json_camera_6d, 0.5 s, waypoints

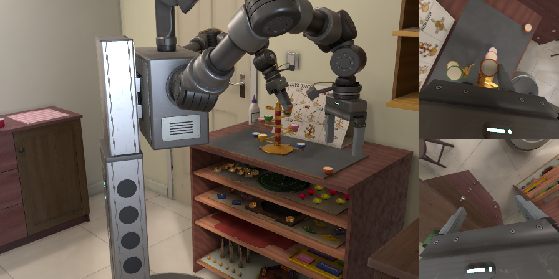R 334 12 1144, 2 96 29, -30 -27 91, 110. L 318 -135 1856, 45 90 1, -50 26 -83, 37. Base. Camera 619, -2 -96 -29
{"right": {"position": [0.334, 0.012, 1.144], "rotation": [-0.952, 0.103, -0.287, -0.304, -0.271, 0.913], "gripper": 0.110}, "left": {"position": [0.318, -0.135, 1.856], "rotation": [0.741, -0.365, -0.564, -0.503, 0.255, -0.826], "gripper": 0.037}, "base": [0.000, 0.000, 0.000]}

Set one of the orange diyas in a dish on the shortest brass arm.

{"right": {"position": [0.333, 0.012, 1.144], "rotation": [-0.952, 0.103, -0.287, -0.304, -0.271, 0.913], "gripper": 0.110}, "left": {"position": [0.318, -0.136, 1.856], "rotation": [0.740, -0.366, -0.564, -0.503, 0.256, -0.826], "gripper": 0.048}, "base": [0.000, 0.000, -0.001]}
